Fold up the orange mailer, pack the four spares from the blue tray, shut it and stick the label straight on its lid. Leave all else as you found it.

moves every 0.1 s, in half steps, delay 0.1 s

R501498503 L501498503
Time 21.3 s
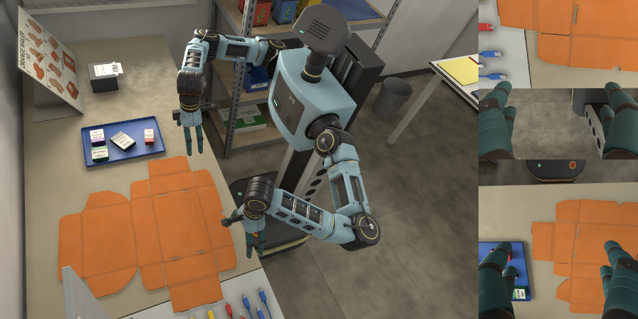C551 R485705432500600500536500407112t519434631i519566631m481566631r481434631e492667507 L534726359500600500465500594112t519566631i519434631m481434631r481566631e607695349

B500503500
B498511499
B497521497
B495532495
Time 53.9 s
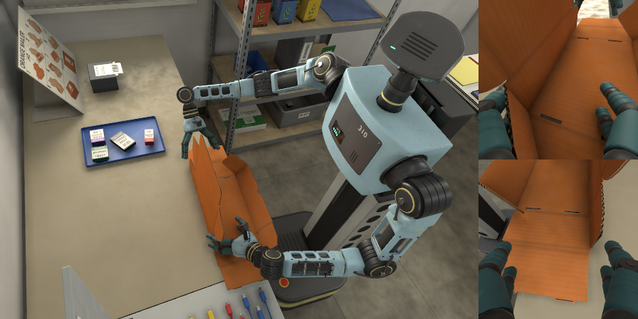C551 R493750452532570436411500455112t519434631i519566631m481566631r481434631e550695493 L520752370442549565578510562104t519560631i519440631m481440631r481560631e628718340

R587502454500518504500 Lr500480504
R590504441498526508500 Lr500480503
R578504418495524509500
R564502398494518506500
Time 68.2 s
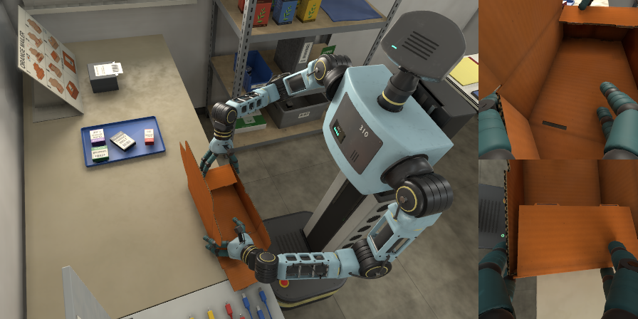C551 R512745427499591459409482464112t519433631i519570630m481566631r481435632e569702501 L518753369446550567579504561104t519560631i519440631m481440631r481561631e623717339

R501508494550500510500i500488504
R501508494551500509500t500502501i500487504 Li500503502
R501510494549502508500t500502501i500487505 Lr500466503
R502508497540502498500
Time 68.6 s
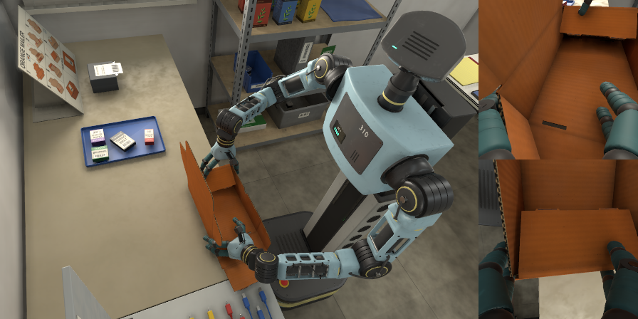C551 R512745427492598483409486460112t519434631i519569630m481566631r481434631e563702497 L518753369446550567579504561104t519560631i519439631m481440631r481561631e623717339

R500508500530504488500i500486505
R499508502524504479500 Li500504501
R499508502520506477500i500485505
Ri500485505
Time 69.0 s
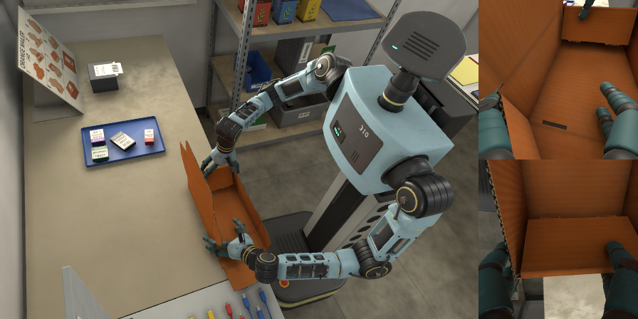C551 R513745427497600501408497460112t519434631i519567631m481566631r481434631e557703489 L518753369445550567579504561104t519560631i519440632m481440631r481560631e623717339

Lr500466503
R500506504505502491500t500502500
hold
Ri500492502 Li500503500
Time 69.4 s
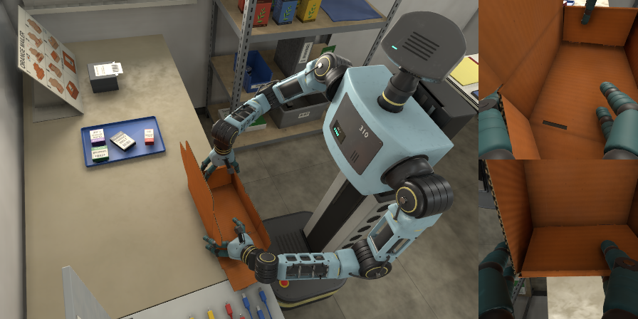C551 R513745427500600504408502461111t519435631i519562633m481566631r481434631e556703487 L518753369445550567579504561103t519560631i519440632m481440631r481560631e623717339

Ri500494502
Rt500499500i500495501
Ri500496501
Ri500497501 Li500501501
R498500499502504492500i500498501
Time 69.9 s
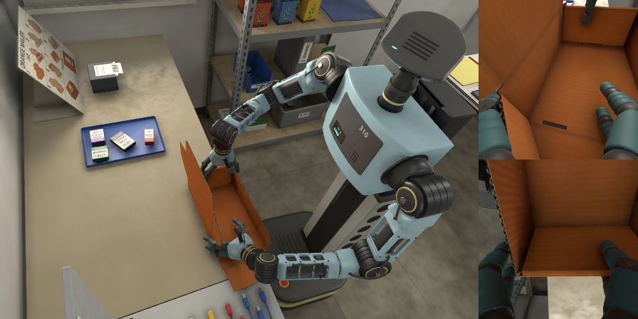C551 R513745428501600504408503461110t519434631i519561633m481566631r481434631e555703487 L518753369446550567579504561102t519560631i519441631m481440631r481560631e623717339

R498490496506510482500i500499500e473488482
R497482494511516474500i500499500e458478473
R496474491512520468500i500501500e449470468
R490476485510524471500i500501500e451470465
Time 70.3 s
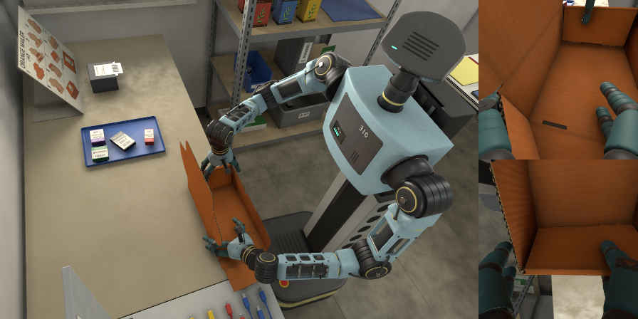C551 R513743427510599507407512466111t519434631i519562633m481566631r481434631e552701485 L518753369446550567579504561104t519560631i519440631m481440631r481560631e623717339

R479484476507530481500i500502499e457472466
R468494467502536492500i500503499e464474470 Li500502500
R461500463501540498500i500506498m500501500e468474472
R464506467501534510500i500507497e477480484
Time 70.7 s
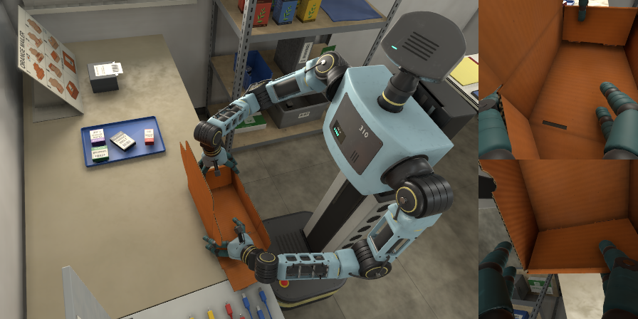C551 R511740423521597508404522482109t519434631i519560633m481566631r481434631e545697479 L518753369446550567579504561104t519560631i519440631m481440631r481560631e623717339

R475514479503522523500i500508497
R487520490504512537500i500509497
R496522495504504544500i500510496
R499520497503502546500i500511496
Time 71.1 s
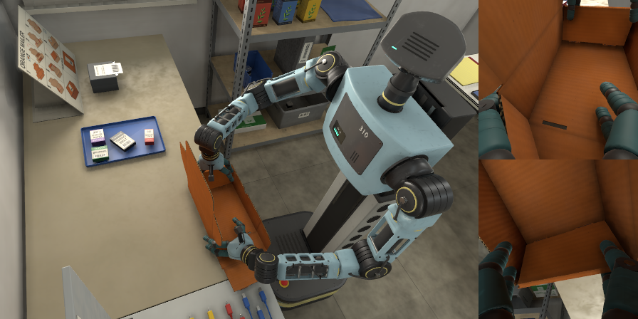C551 R507742419509599507401509494111t519434631i519561633m481566631r481434631e543694478 L518753369446550567579504561104t519560631i519440631m481440631r481560631e623717339

R499514497501502547500i500510496 Lr500467503
R500510496498502547500i500509496
R502508497498500547500i500507497 Li500501501
R504508493496500546500i500502499
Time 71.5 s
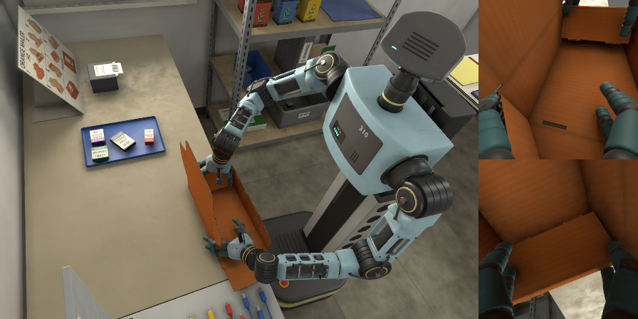C551 R507744419479597508402479494112t519434631i519571629m481567631r481432630e547697484 L518753369446550567579504561104t519560631i519440631m481440631r481560631e623717338

R505510491498500547500i500496502r500502501
R506514490496500546500i500494502 L494520494
R505522487497500549500i500495502r500503501 L494524494
R500522496497498540500r500504501 L493526496
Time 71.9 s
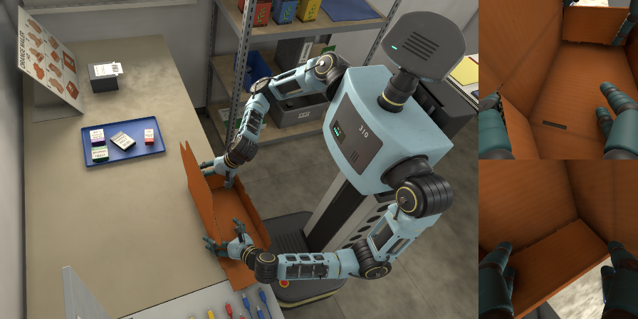C551 R507745417454589507411454495112t519434631i519567630m481567631r481432630e551699487 L518753369446550567579504561105t519560631i519439631m481440631r481560631e623717339

R491516511498498527500 L495528497i500503501r500468503
R483510525r500503502 L495530497
R477506531r500503502
R479504532
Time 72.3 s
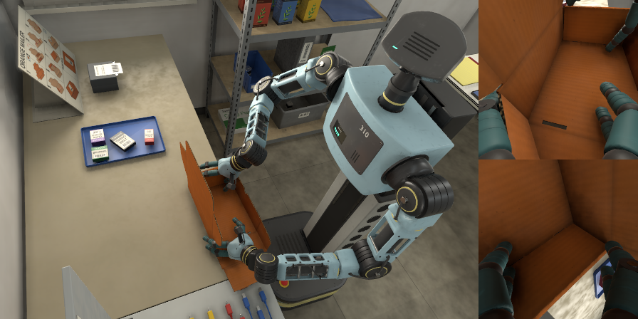C551 R506746419444583505417444495112t519434631i519566631m481567631r481432630e553699490 L518753369446550568579503561104t519560631i519439631m481440631r481560631e623717339

R478504534r500506503
R478504538r500509503
R477504540r500510504
R480502535r500511504
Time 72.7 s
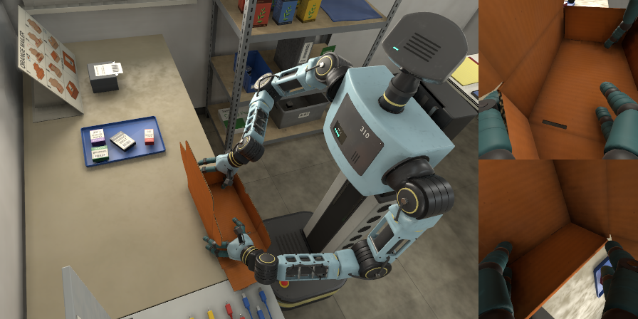C551 R504746423444583505417444498112t519434631i519566631m481567631r481429629e553697494 L518754369446550568579502562103t519560631i519440631m481440631r481560631e623717339

R486502524r500512504
Rr500513504
Rr500514505 L497528494
Rr500515505 Li500501500
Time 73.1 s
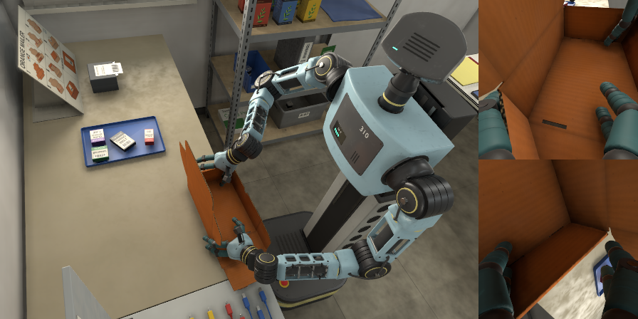C551 R503746424444583504417444499112t519434631i519566631m481567631r481429629e554697496 L518754369445550568578502562103t519560631i519440631m481440631r481560631e623717339

Rr500516506
Rr500517506
Rr500518506 Lr500469502
Rr500519506
R490504517r500519506
R489504519r500520506
Rr500520506 Li500500499r500469503
